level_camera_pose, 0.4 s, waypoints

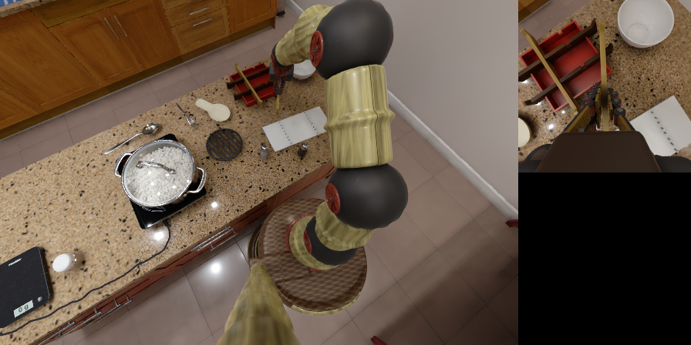R 92 739 711, 3 91 40, 100 0 -8, 10. Base. Camera 853, 0 93 36, 100 0 0
R523685428503591540600500492010 B500500500

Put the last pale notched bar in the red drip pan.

R511685449485591538593500536000
